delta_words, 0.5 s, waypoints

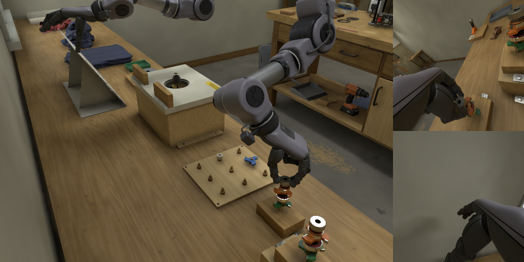R -437 274 1010, -57 80 -18, -82 -56 11, 96, tips 15 -12 123, 26 105 124, 5 106 125, -16 106 122, -40 102 103. L 193 487 560, 0 100 0, -98 0 17, 20, tips 15 -28 125, 22 -63 127, 5 -63 126, -11 -40 66, -27 -38 59. Base. Camera 1463, -1 53 85, 100 3 0

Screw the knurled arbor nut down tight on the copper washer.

R up 1 away 1 L down 1 cw 41 close 17t501484494i499509497m500507496r500500495l500500497 B500499500
